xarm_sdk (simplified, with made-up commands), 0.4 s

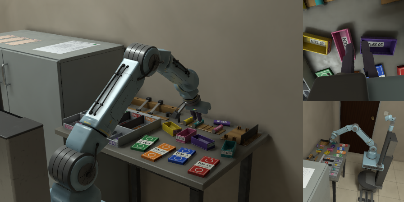R 736 18 105, 40 0 -91, 1 -100 0, 14. Base. Camera -617 -851 724, 73 60 -32, 63 -78 -1
arm.set_servo_cartesian([736.3, 17.7, 104.6, 179.8, -23.8, 0.9])
arm.set_gripper_position(165)
base.move(0.0, 0.0, 0.0)

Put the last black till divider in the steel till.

arm.set_servo_cartesian([771.3, -76.2, 103.9, 179.8, -24.0, 0.8])
base.move(-0.1, 0.2, 0.0)
